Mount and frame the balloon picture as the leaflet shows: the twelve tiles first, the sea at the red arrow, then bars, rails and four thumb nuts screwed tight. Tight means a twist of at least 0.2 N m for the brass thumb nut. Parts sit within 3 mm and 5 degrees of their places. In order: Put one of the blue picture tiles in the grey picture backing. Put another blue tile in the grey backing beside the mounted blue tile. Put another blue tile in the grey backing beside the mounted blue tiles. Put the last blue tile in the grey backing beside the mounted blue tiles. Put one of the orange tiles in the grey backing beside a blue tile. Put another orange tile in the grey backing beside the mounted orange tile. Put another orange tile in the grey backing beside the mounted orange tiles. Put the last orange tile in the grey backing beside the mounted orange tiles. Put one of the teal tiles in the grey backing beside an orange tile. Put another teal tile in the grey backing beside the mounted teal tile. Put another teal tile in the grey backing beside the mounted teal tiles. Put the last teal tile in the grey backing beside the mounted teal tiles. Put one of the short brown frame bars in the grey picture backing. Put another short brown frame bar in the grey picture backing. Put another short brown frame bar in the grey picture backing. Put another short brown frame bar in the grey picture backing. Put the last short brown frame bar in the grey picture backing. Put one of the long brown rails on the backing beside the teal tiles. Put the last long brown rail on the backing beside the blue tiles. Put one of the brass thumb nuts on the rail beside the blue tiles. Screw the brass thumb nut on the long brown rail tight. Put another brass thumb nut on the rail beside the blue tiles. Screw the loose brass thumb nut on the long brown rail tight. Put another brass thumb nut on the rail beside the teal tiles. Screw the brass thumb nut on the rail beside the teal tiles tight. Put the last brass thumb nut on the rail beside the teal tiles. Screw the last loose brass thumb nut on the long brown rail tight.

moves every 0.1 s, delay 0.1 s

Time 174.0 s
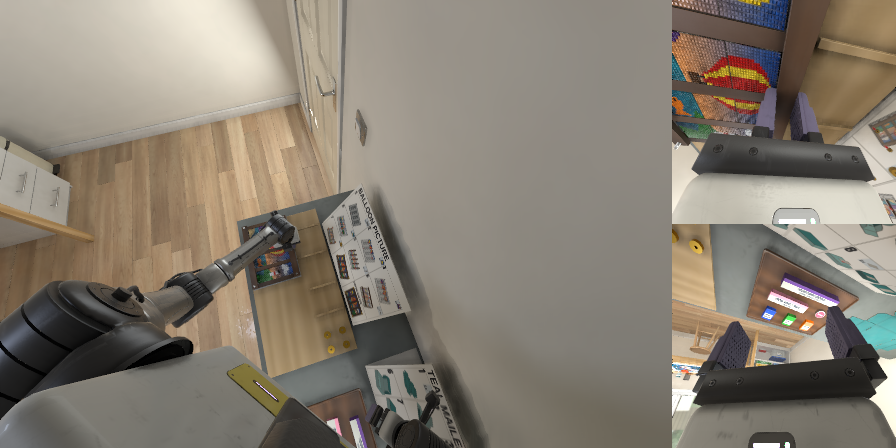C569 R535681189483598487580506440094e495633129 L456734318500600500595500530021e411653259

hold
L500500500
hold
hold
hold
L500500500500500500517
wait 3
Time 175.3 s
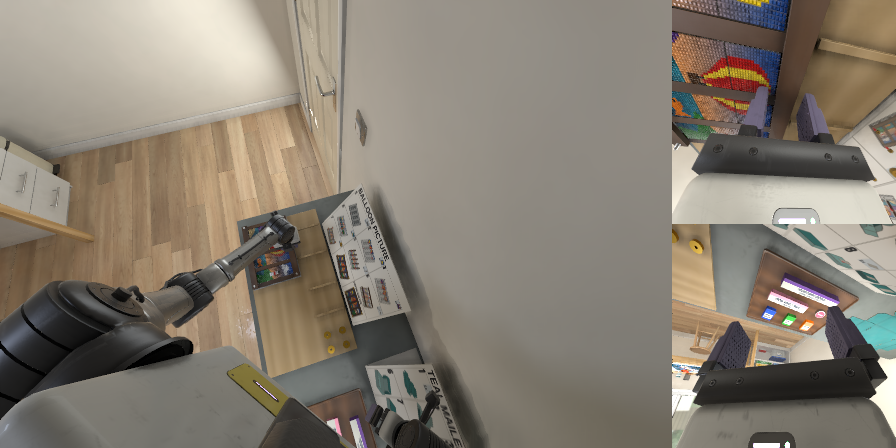C569 R535681188483598487580506440094e495633129 L456734318500600500595500530038e411653259

L503479493
L511478475500498500500
L520483456500496500500
L527491442499495500500
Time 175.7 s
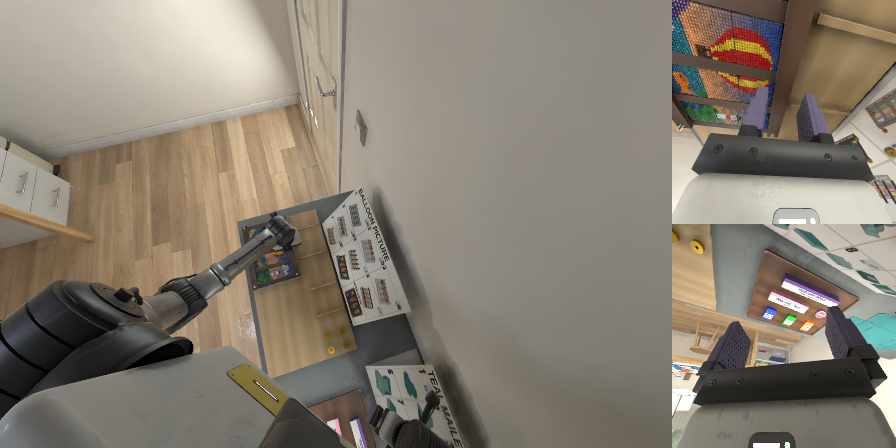C569 R535681189483598487580506440094e495633129 L460726309500600500594500533038e408653252

L529497439499494500500
L529500439500494500500
L529501439500495500500
L528500439500495500500e512500459
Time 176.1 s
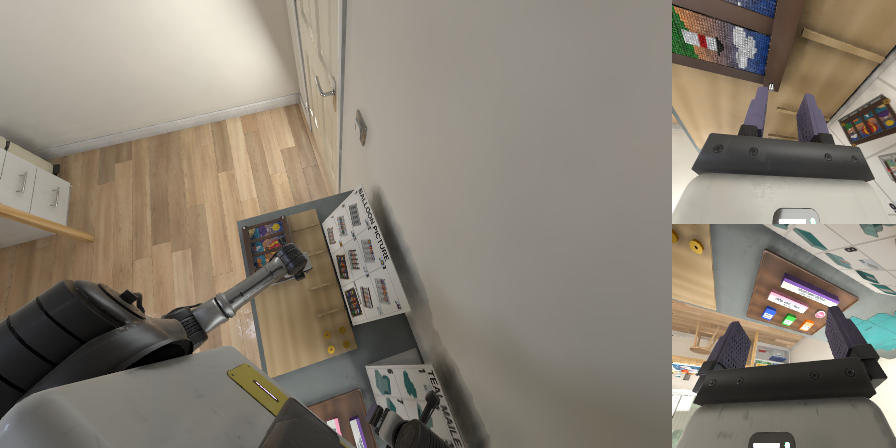C569 R535681188483598487580506440094e495633129 L472725284500600500592500540038e412655234

L528500440500494500500e513498460
L528500440500494500500
L529500440500495500500
L528500440500495500500
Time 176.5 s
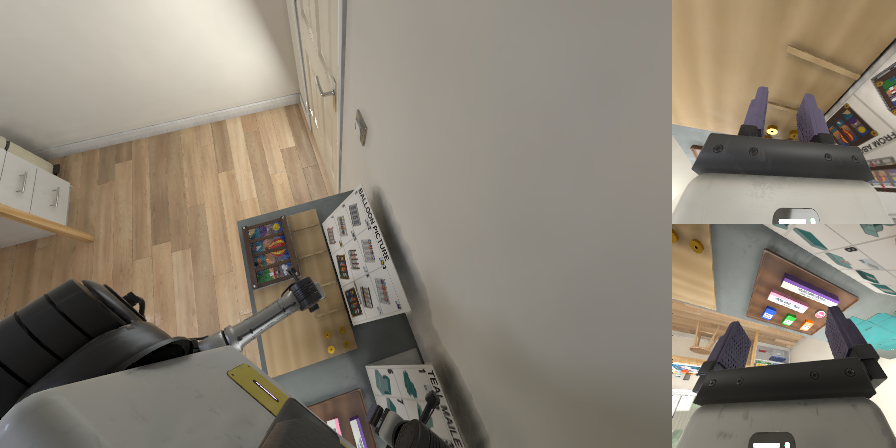C569 R535681188483598487580506440094e495633129 L484725260500600500588500547038e419653217

L527501442500495500500
L524505448500495500500e517491470
L520508458500496500500e515493480
L511513475
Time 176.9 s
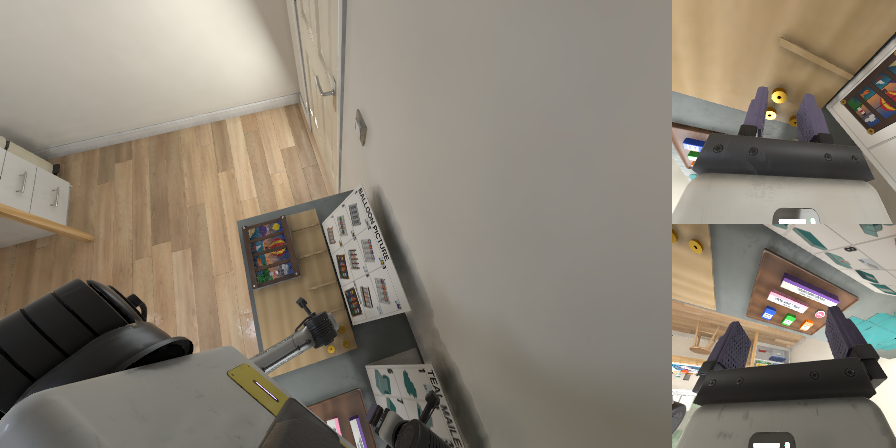C569 R535681188483598487580506440094e495633129 L494726239499600500585501553038e427650205

L505515490
L501511498
hold
hold
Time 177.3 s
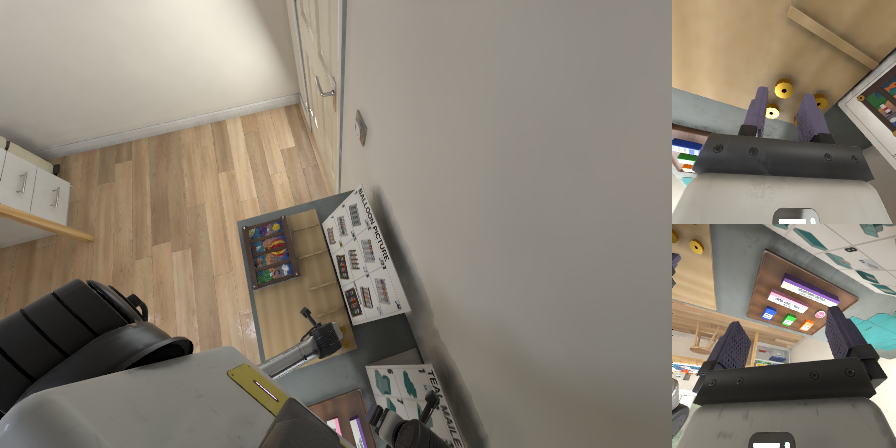C569 R535681189483598487580506440094e495633129 L495731236499600500584501554038e429650204

hold
L499506501
L499512501
L500516501
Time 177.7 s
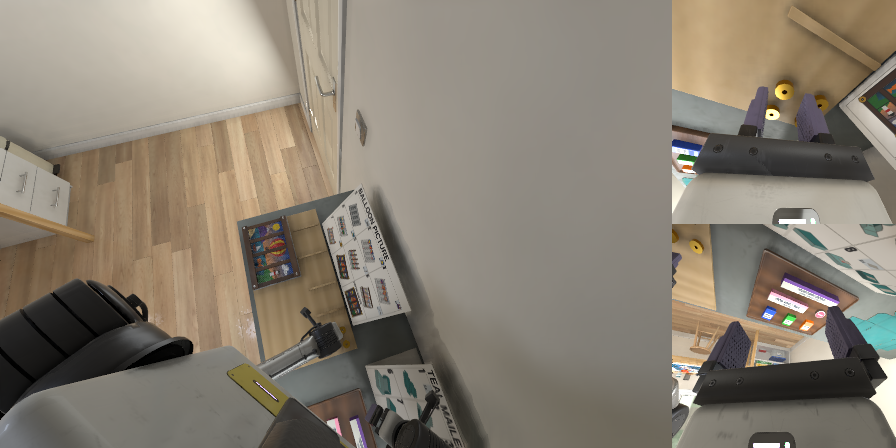C569 R535681188483598487580506440094e495633129 L495733236499600500584500554038e429651205

L500516500
L500514500
L500510500500500499500
L500505500
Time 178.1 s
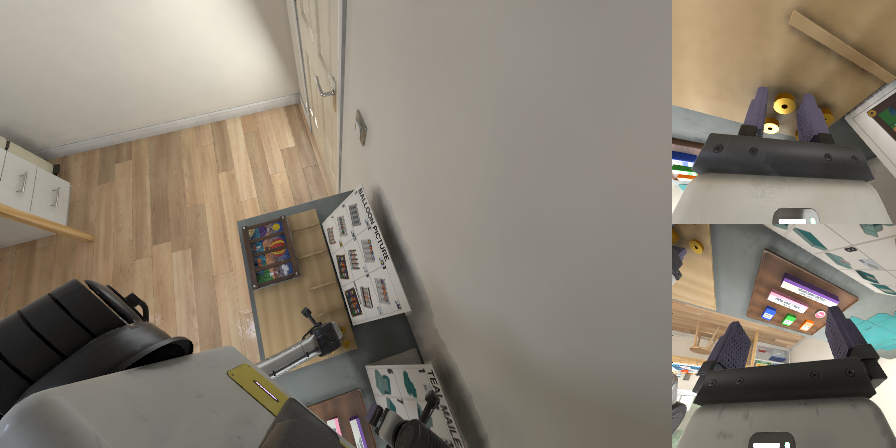C569 R535681189483598487580506440094e495633129 L495739236500600500584500554038e431651207

hold
hold
hold
L500500500500500500462
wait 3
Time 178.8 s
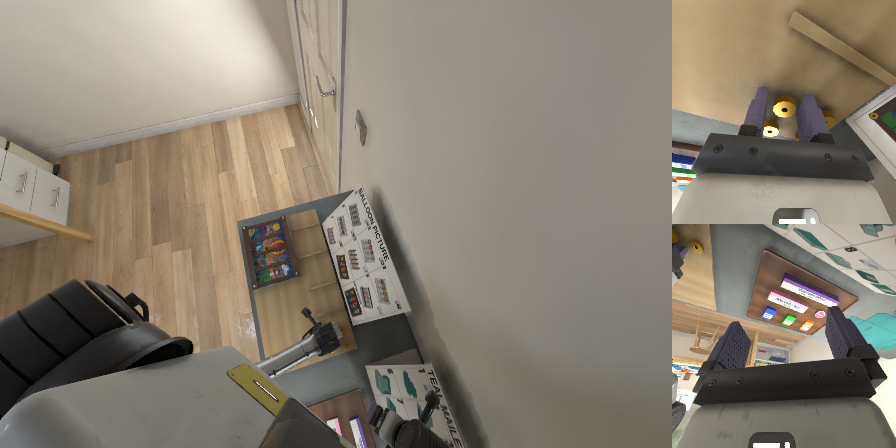C569 R535681189483598487580506440094e495633129 L495739236500600500584500554038e431651207

hold
hold
hold
hold
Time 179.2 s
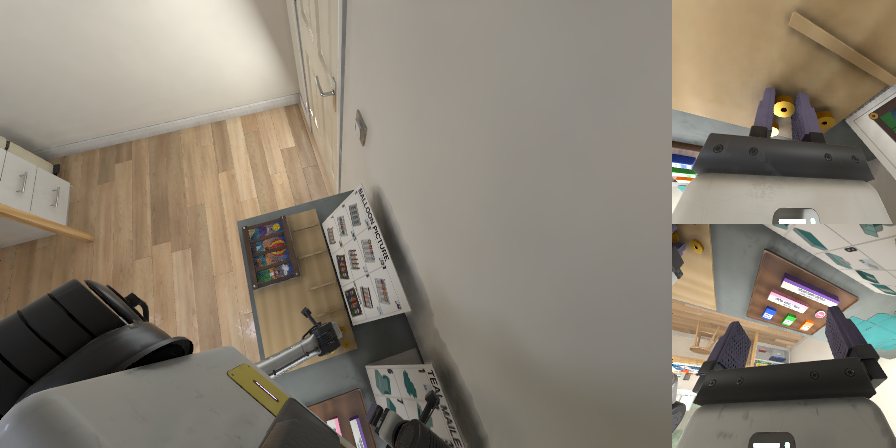C569 R535681189483598487580506440094e495633129 L495739236500600500584500554024e431651207

L500498500
L500488500
L499476502500498500500
L492468514500492500500e488496492
L484467529500484500500
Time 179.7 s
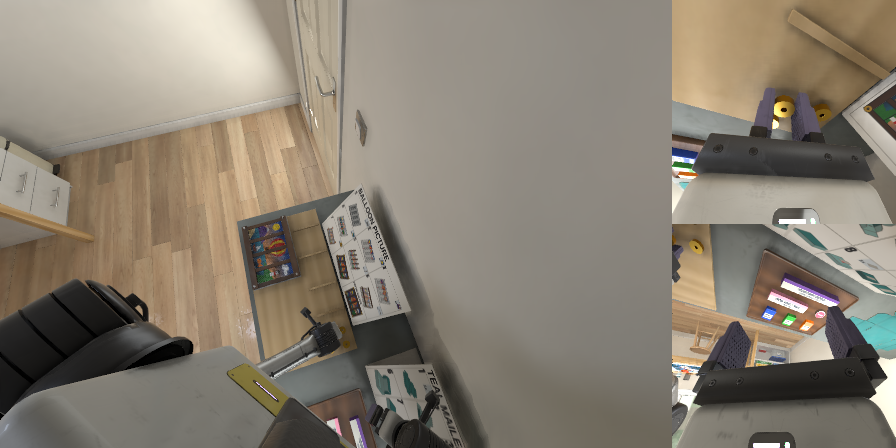C569 R535681188483598487580506440094e495633129 L495733237500600500583500556024e428650204

L475477546500477501500
L470490554500472501500
L468498558500469500500e501505512
L467500558500469500500e503507516
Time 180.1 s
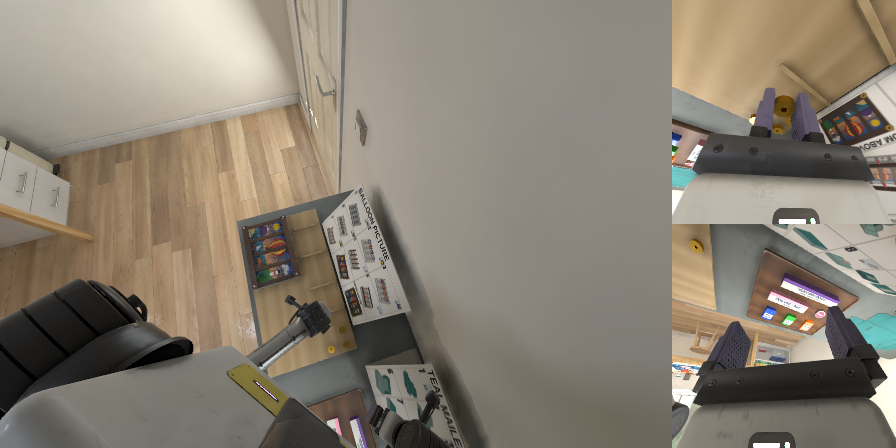C569 R535681189483598487580506440094e495633129 L484725255500600500560500580024e426650206

L467500558501469501500e506508519
L469500557501470501500e509509520
L473501550500473500500e509508521
L476503543500477500500
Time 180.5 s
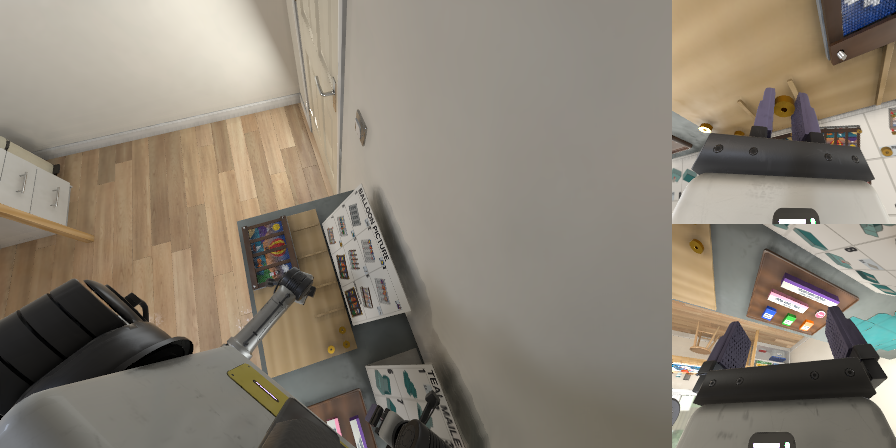C569 R535681188483598487580506440094e495633129 L471725278500600500520500598024e429654214

L483506529500484500500
L491508517500491500500
L496506506
L499503502501499501500
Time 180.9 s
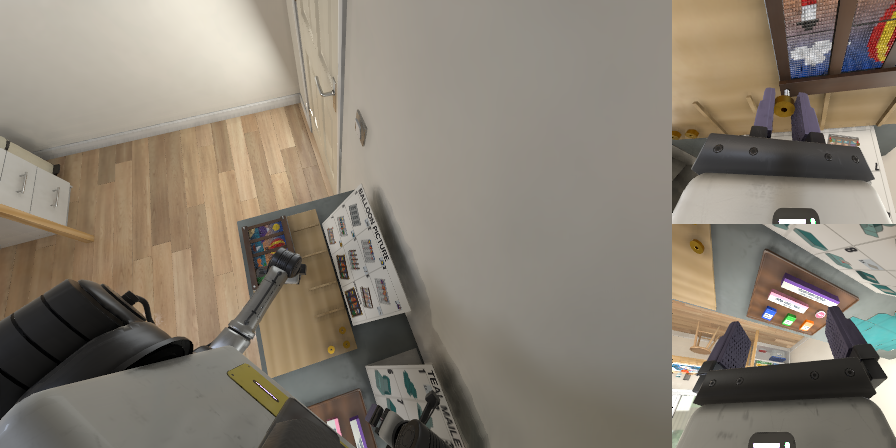C569 R535681188483598487580506440094e495633129 L465728289500600499500501600024e431655219

L500500500
hold
hold
hold
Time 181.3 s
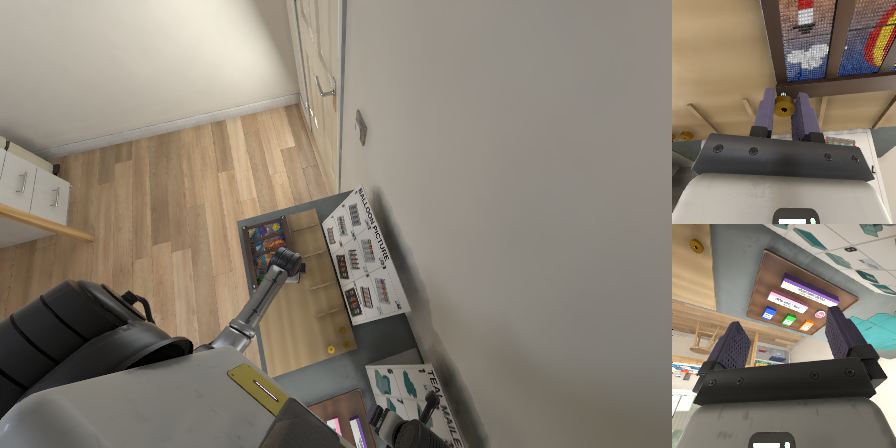C569 R535681189483598487580506440094e495633129 L464728289500600500500500600024e431655219

L500501500
L501502500
L501504500
L501505499
L500506499
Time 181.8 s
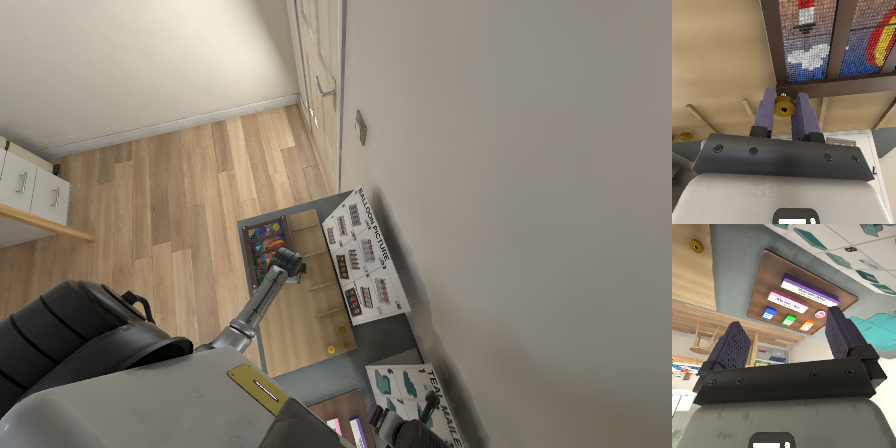C569 R535681189483598487580506440094e495633129 L465729289500600500500500600024e432655219

L500506500
L500505500
hold
L500500500
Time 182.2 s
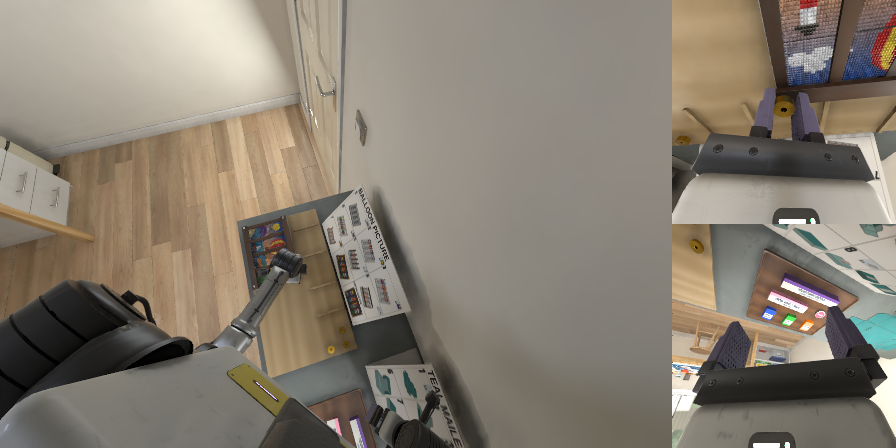C569 R535681188483598487580506440094e495633129 L465731289500600500500500600023e432656220

hold
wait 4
L500500500500523500500
L500500500499547500500
L499500500499559500500e455499530
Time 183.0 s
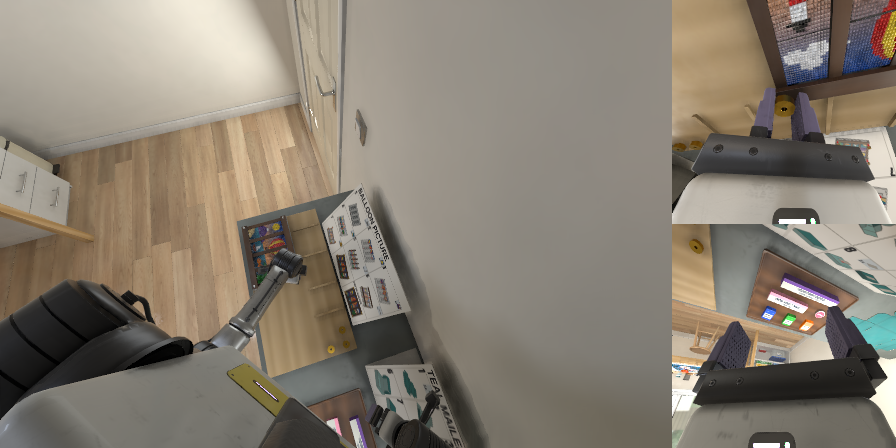C569 R535681189483598487580506440094e495633129 L465731289500600500531500595023e426656223

L499500500500560500500
L499500500500560500500
L499500500500560500500
L499500500500559500500
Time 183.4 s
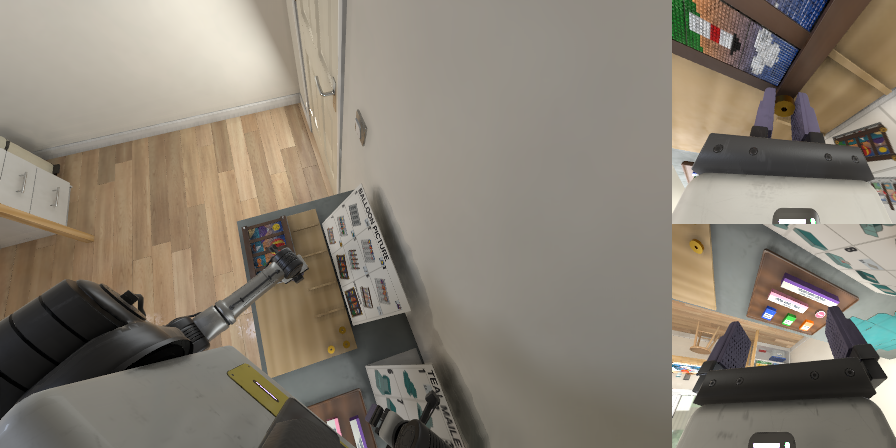C569 R535681189483598487580506440094e495633129 L465731289500600500592500540023e410654237

L500500500500560500500
L500500500500560500500
L500500500500560500500
L499500500500560500500
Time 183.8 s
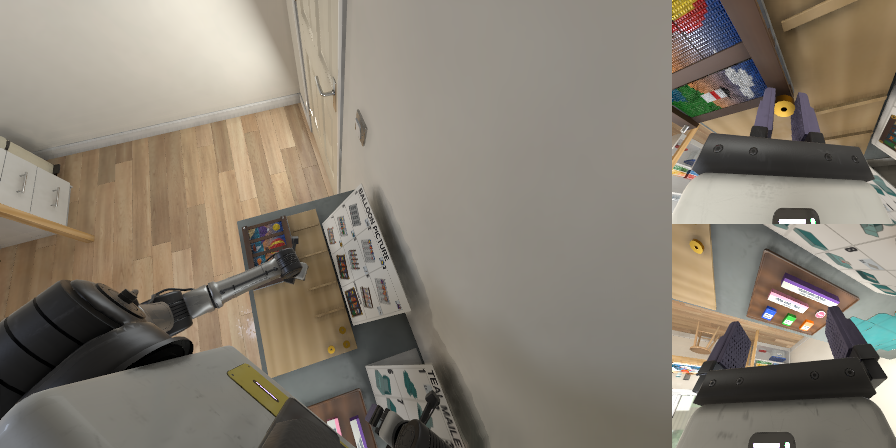C569 R535681189483598487580506440094e495633129 L465731289500600500591500458023e400650253

L499500500500560500500
L499500500500559500500
L500500500500559500500
L500500500500559500500
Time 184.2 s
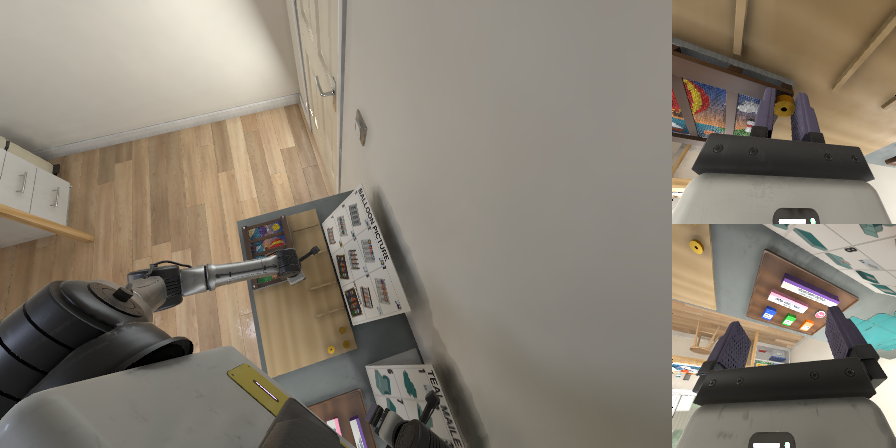C569 R535681189483598487580506440094e495633129 L465731289500600500529500404023e396645268

L500500500500560500500
L499500500500560500500
L499500500500560500500
L499500500500559500500
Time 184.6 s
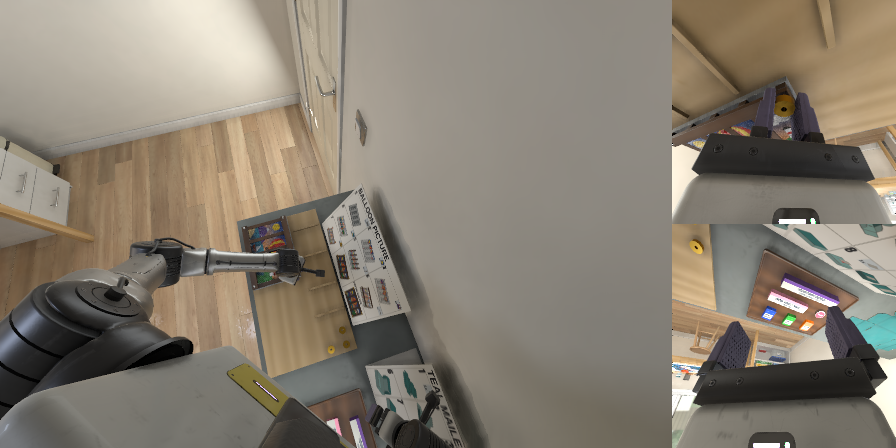C569 R535681189483598487580506440094e495633129 L465731289500600500447500415023e397639281

L499500500500559500500
L499500500500559500500
L499500500500559500500
L499500500500559500500
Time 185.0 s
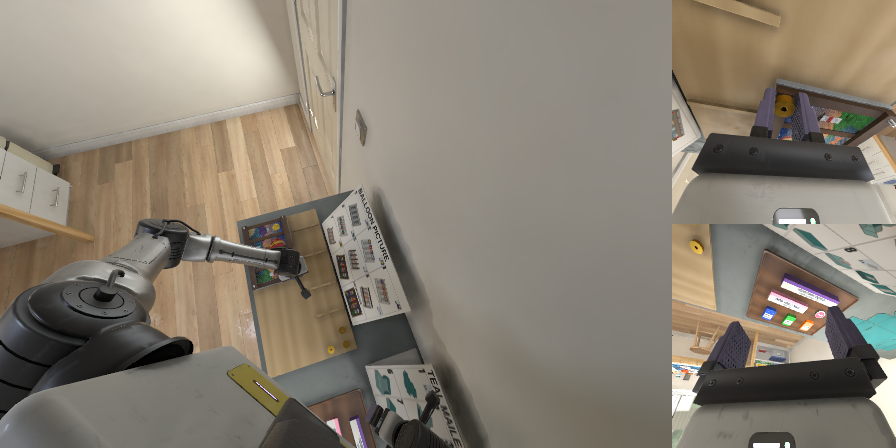C569 R535681189483598487580506440094e495633129 L465731289500600499401500483023e400635292

L499500500500560500500
L499500500500560500500
L499500500500555500500
L499500500500536500500
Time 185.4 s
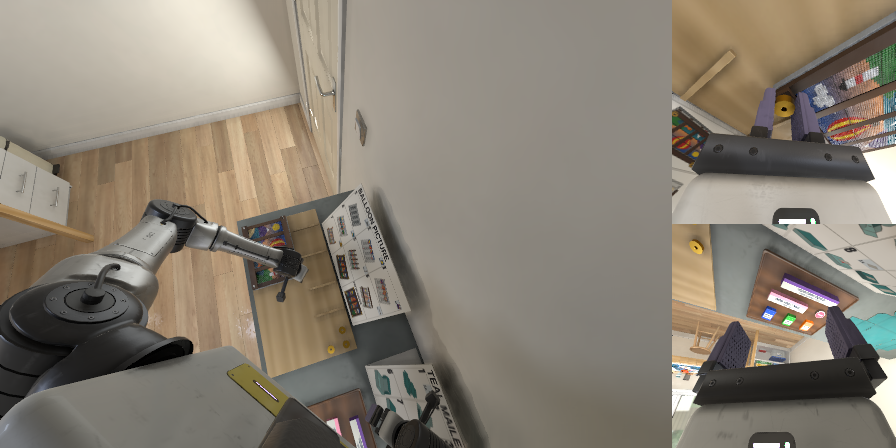C569 R535681189483598487580506440094e495633129 L465731289500600500421500561023e405630300

L499500500500515500500
hold
hold
L499500500500499500515
L499500500500499500510
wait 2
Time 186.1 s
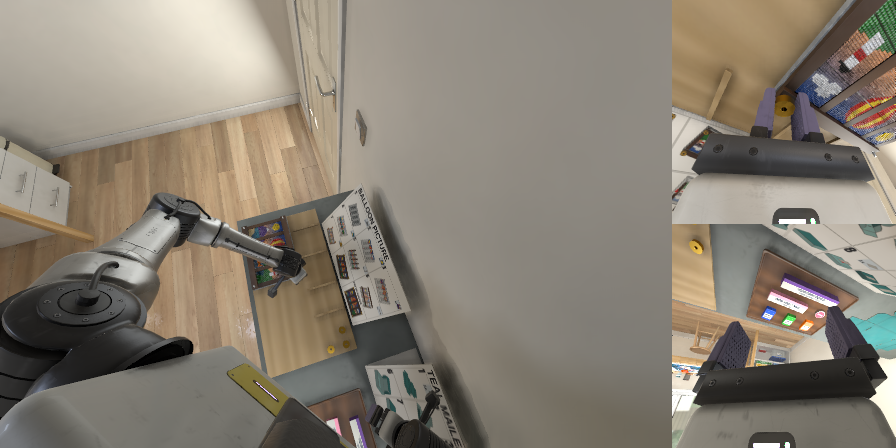C569 R535681188483598487580506440094e495633129 L465731289500600500430500571023e406630302

hold
hold
L502500500500496500500
L501500500500476500500
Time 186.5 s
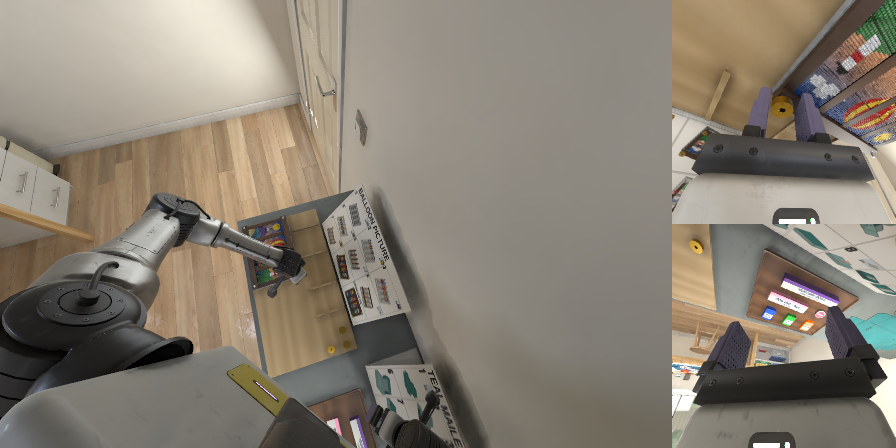C569 R535681189483598487580506440094e495633129 L465731289500600500429500571033e405630301

L500500500500455500500
L500500500500443500500
L500500500500441500500
L500500500501440500500
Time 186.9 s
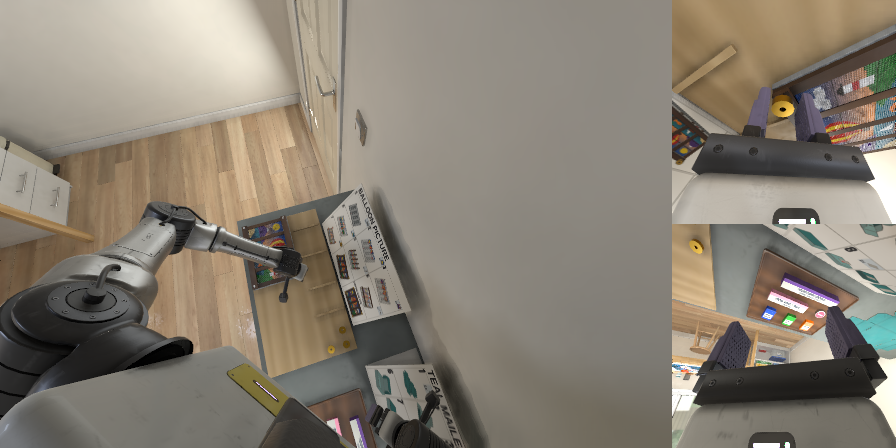C569 R535681188483598487580506440094e495633129 L465731289500600499401500516033e401634294

L500500499501440500500
L501500499500441500500
L501500500500441500500
L500500501500441500500
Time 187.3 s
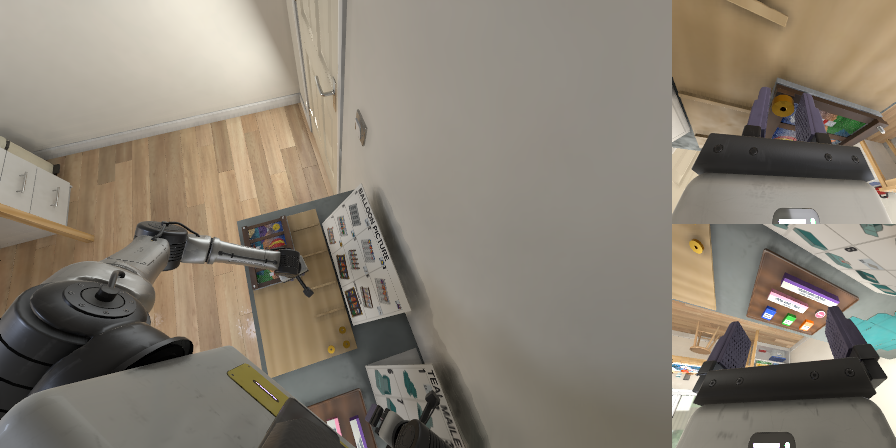C569 R535681188483598487580506440094e495633129 L465731289500600499423500436033e398638284

L500500500500441500500
L500500500500441500500
L500500500501441501500
L500500500500441501500
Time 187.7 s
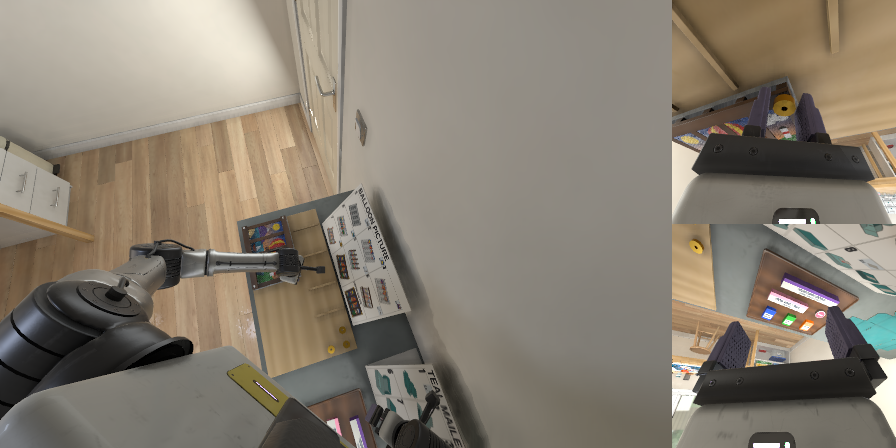C569 R535681189483598487580506440094e495633129 L465731289500600499496499400033e396643273

L500500499500440500500
L500500500501441500500
L500500499501441500500
L501500500500441500500
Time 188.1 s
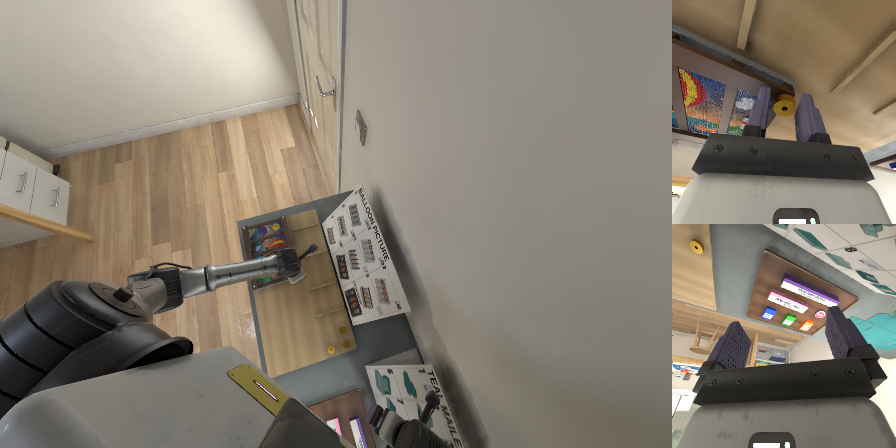C569 R535681188483598487580506440094e495633129 L465731289500600500573500431033e398648258

L500500500500441500500
L500500500500441500500
L500500499500441501500e522510462
L501500500500441501500
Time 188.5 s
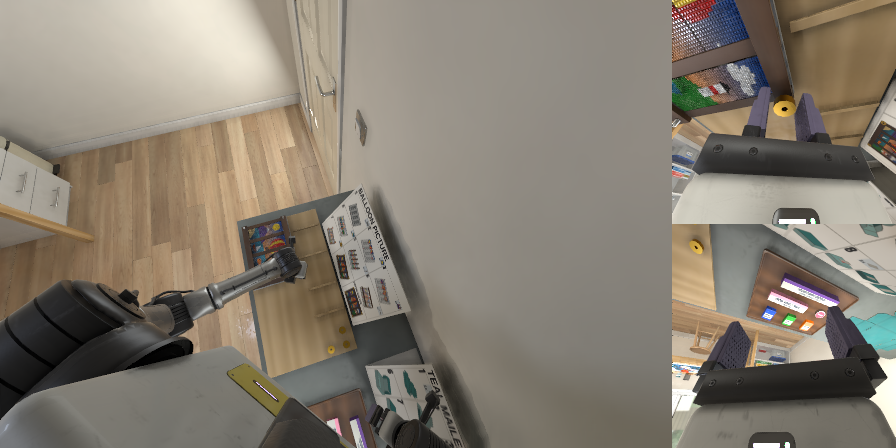C569 R535681188483598487580506440094e495633129 L465731289501600499600500509033e406653242

L500500501501441501500
L500500500501440500500
L500500499501441500500e537504466
L501500500500441500500
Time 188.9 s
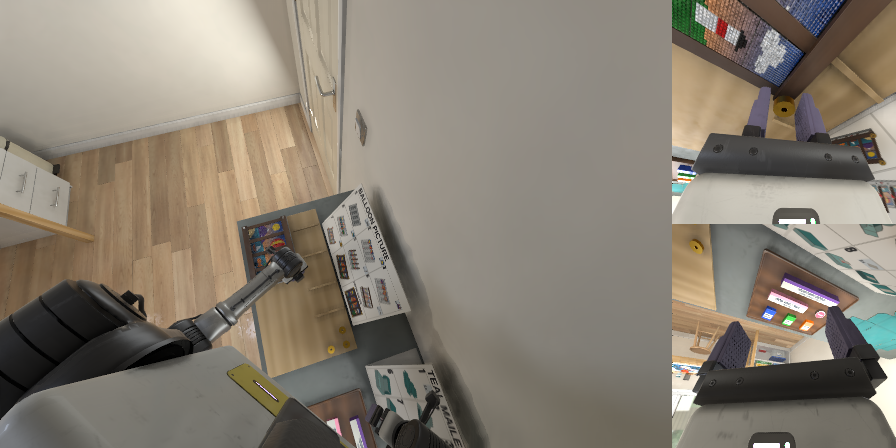C569 R535681188483598487580506440094e495633129 L464731289500600500559500581033e420655227

L501500501500445501500
L502500500500464501500
hold
L500499501501498500500
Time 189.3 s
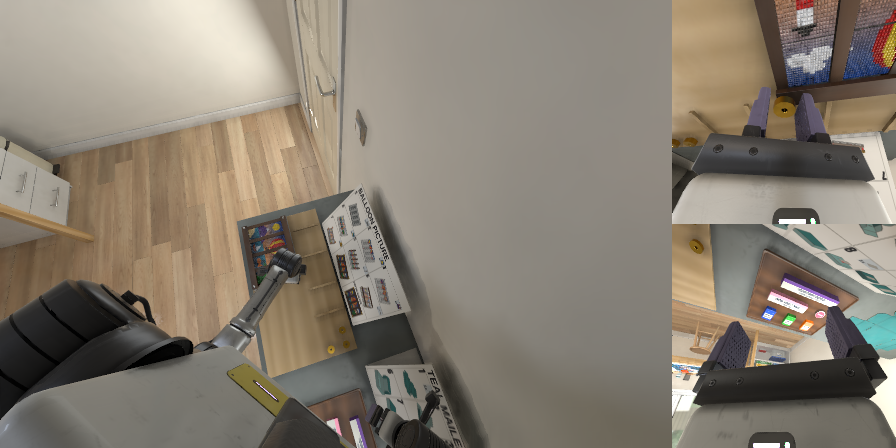C569 R535681188483598487580506440094e495633129 L465731289500600499500501600033e432656220

hold
L501500500500501500467
L500500501500501500500
L500500501
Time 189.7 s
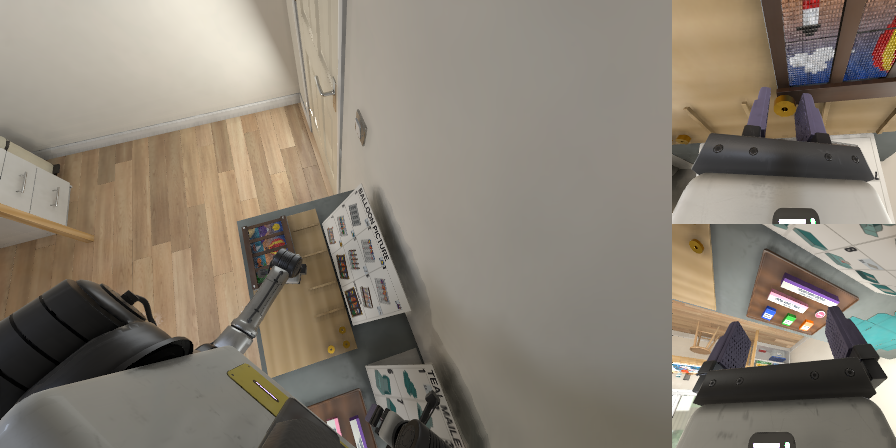C569 R535681188483598487580506440094e495633129 L465731289500600499500501600033e432656220

L500500500
hold
hold
L500500500500504500500
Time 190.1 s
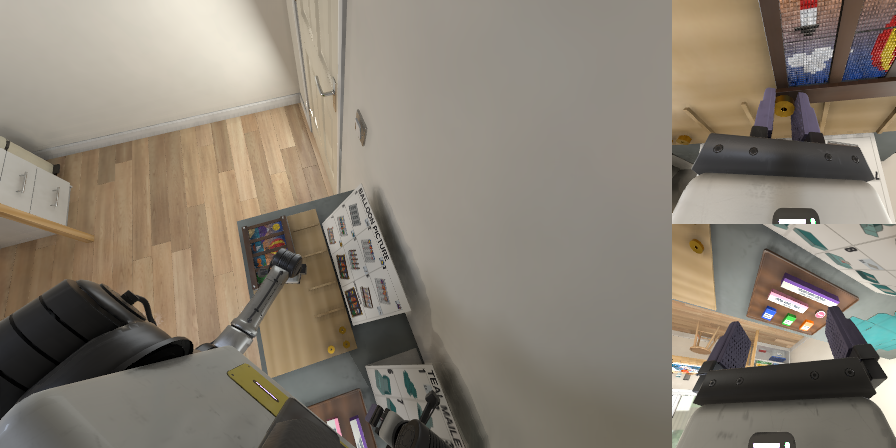C569 R535681189483598487580506440094e495633129 L465731289500600500500500600023e432656220

L500500500500523500500e479500511
L501500500500545500500
L501500500500557500500
L501500500500559500500
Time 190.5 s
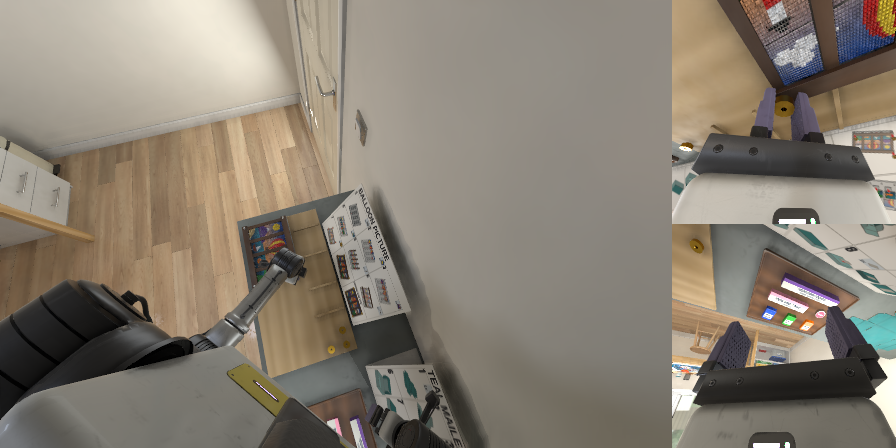C569 R535681189483598487580506440094e495633129 L465731289500600500550500587023e421656227

L500500500500560500500e461495537
L500500500500560500500
L500500499500559500500
L500500499500559500500
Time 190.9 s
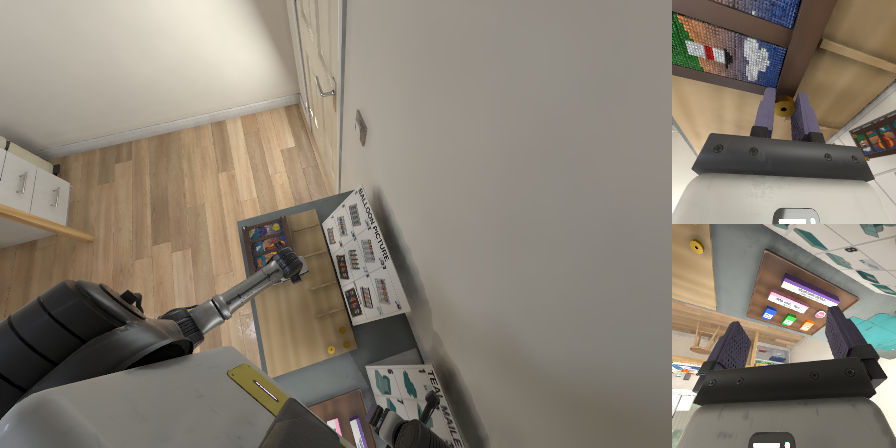C569 R535681189483598487580506440094e495633129 L465731289500600500598500520023e406653242

L500500499500559500500
L500500499499559500500
L499500499499559500500
L499500499500559500500
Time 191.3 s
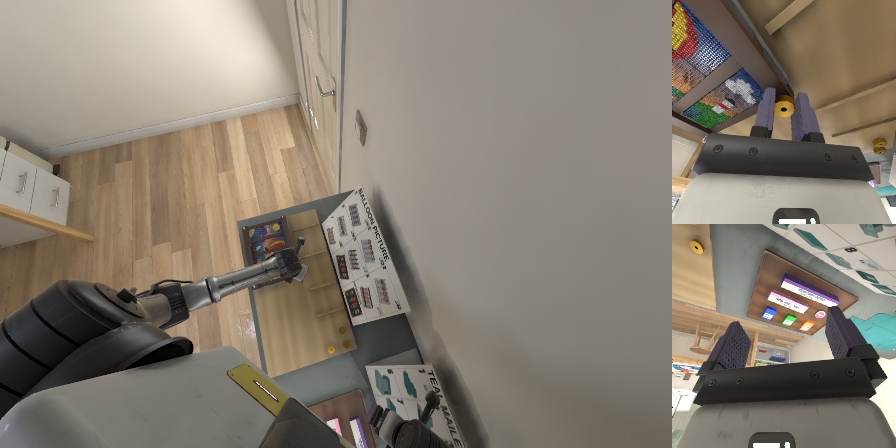C569 R535681189483598487580506440094e495633129 L465731289500600500580500440023e399649258

L499500499500559500500
L499500500500559500500
L499500500500559500500
L499500500500560500500
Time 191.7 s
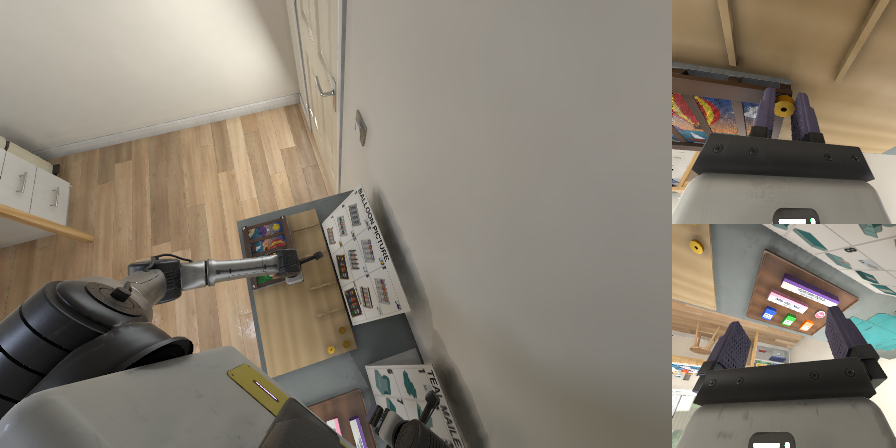C569 R535681189483598487580506440094e495633129 L465731289500600500508500400023e396643272

L499500500500559500500
L499500501500559500500
L499500501500559500500
L499500501500560500500
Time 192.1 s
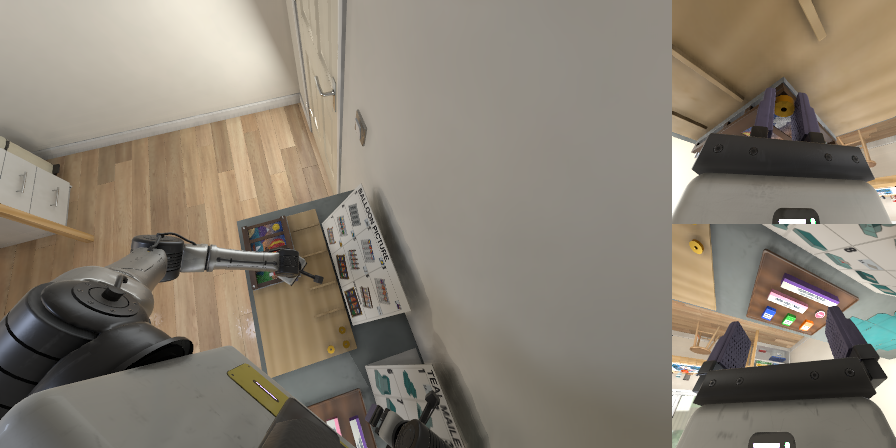C569 R535681188483598487580506440094e495633129 L465731289500600500431500428023e397638284

L499500501500560500500
L499500501500560500500
L499501501500559500500
L500501502501559500500
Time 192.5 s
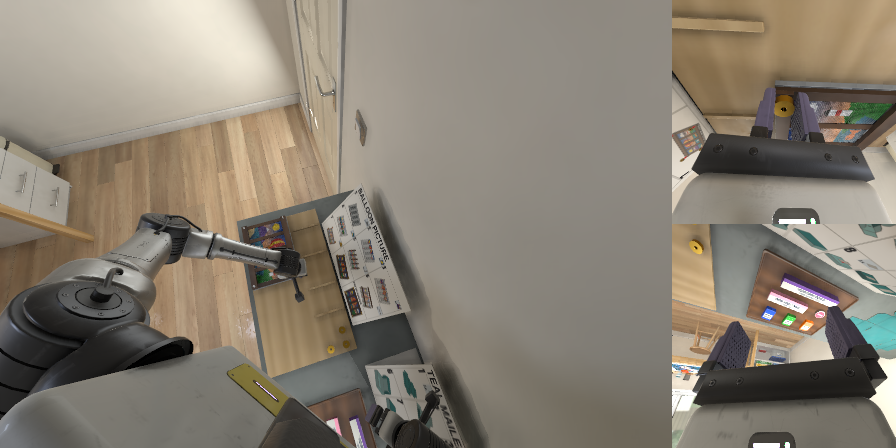C569 R535681189483598487580506440094e495633129 L465731289500600499400500504023e401634294

L500501502501559500500
L500501502500555500500
L500501502500536500500
L500500501500515500500
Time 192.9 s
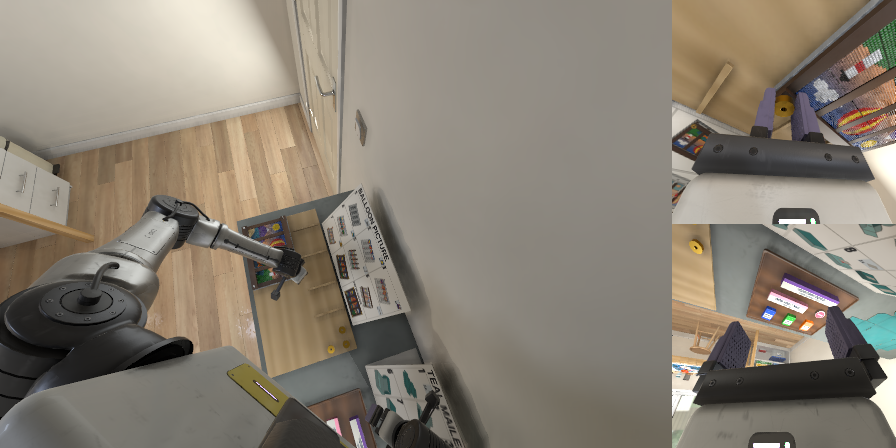C569 R535681188483598487580506440094e495633129 L465731289500600500428500569023e405630302

hold
hold
L499500500500500500500
hold
hold
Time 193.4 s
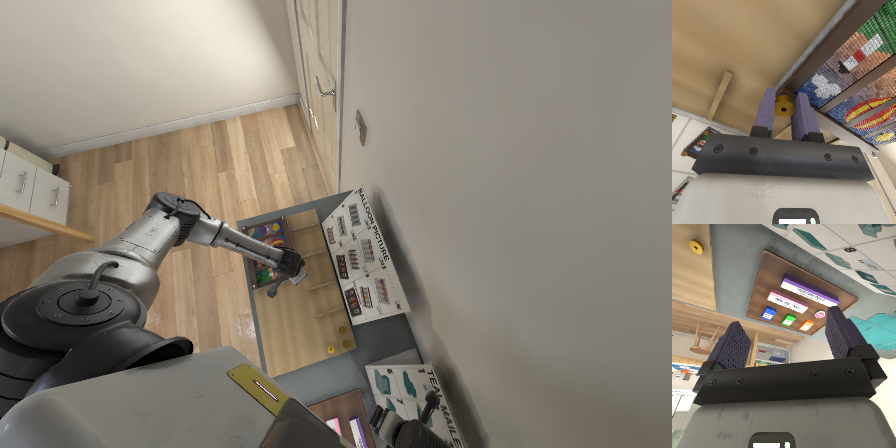C569 R535681189483598487580506440094e495633129 L465731289500600500430500571023e405629302

hold
L499500500500499500515
L499500500500499500510
hold
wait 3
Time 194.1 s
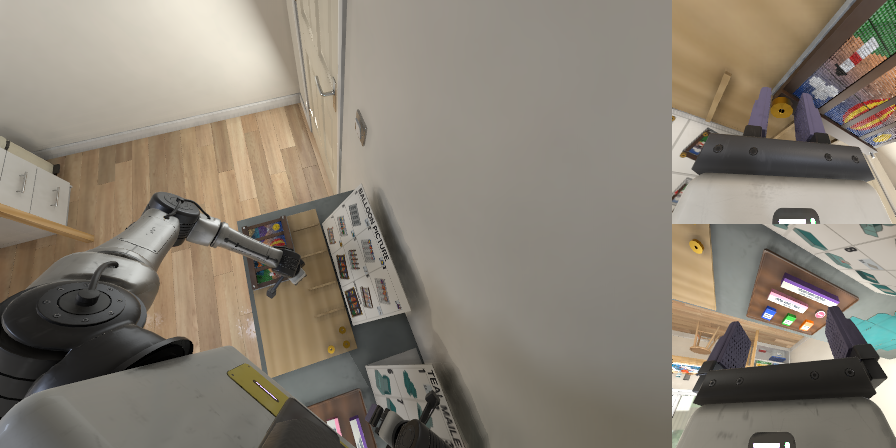C569 R535681188483598487580506440094e495633129 L464731289499600500430500571033e405629302

L503500501500498500500
L502500501500481500500
L502500501500458500500
L501500500501444500500
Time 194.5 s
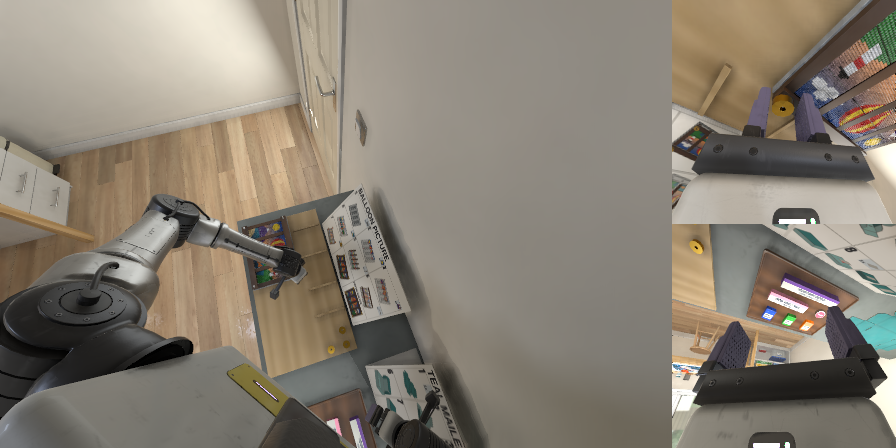C569 R535681189483598487580506440094e495633129 L465731289500600499413500549033e404631299

L501500500501441500500
L500500500500441500500
L500500500500440500500
L500500500500440500500
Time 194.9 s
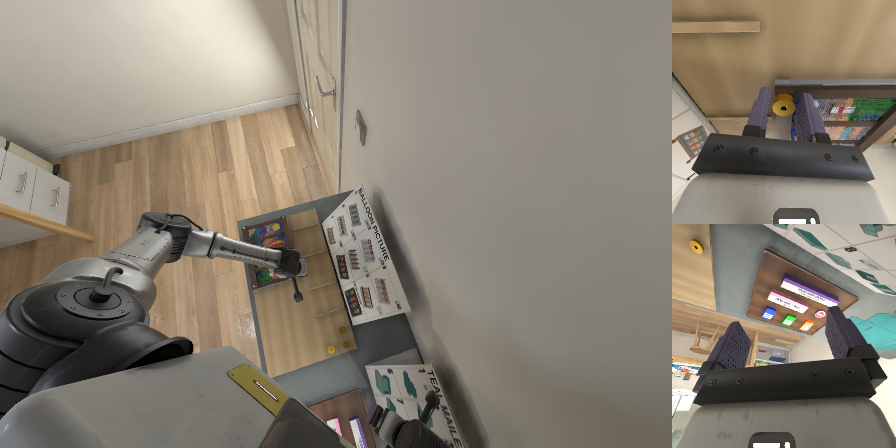C569 R535681189483598487580506440094e495633129 L465731289500600499405500467033e399635290

L501500499501441500500
L500500500501441500500
L500500500500441500500
L500500500500441500500
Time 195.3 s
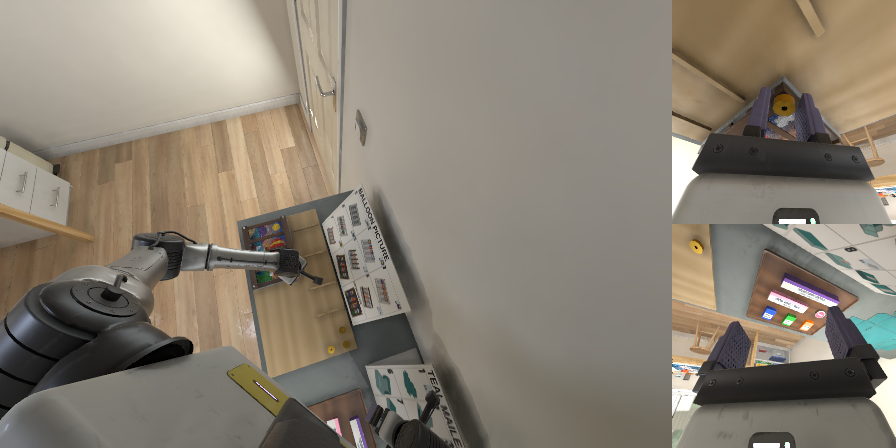C569 R535681188483598487580506440094e495633129 L465731289500600500462500408033e397640280

L500500500500441500500
L500500500500441500500
L500500500500441500500
L501500500500441500500
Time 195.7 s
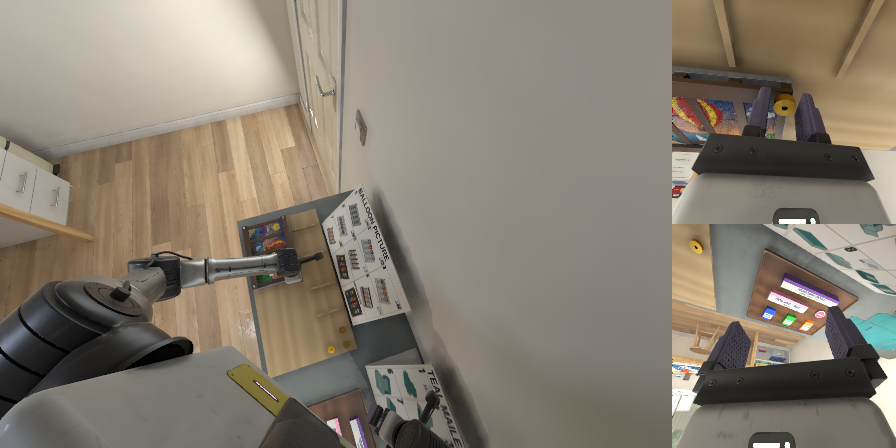C569 R535681189483598487580506440094e495633129 L465731289500600499544499410033e397645267

L500500499500441501500
L500500500500441501500
L500500500501441500500
L500500500501440500500
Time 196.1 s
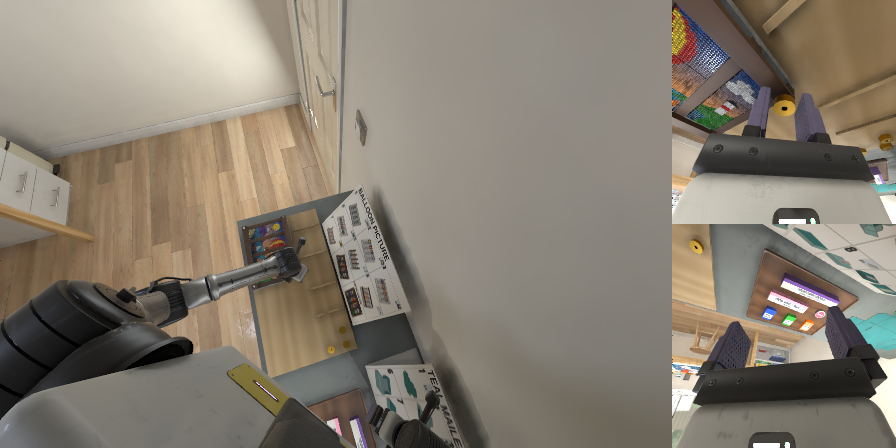C569 R535681189483598487580506440094e495633129 L465731289500600500596500473033e401650251

L500500499500441500500
L501500500500441501500
L501500500500441501500
L501500500501441500500
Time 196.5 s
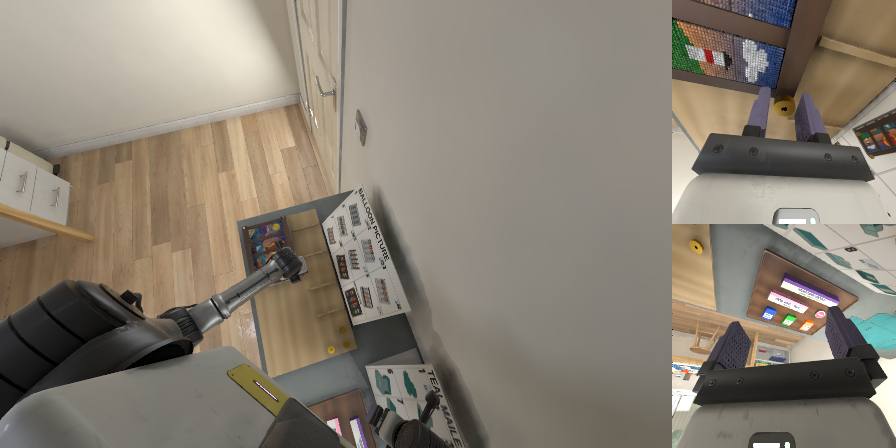C569 R535681189483598487580506440094e495633129 L465731289500600499584500555033e412655234

L500500500501441500500e536504466
L500500500500441501500
L501500501500443501500
L502500500501460500500
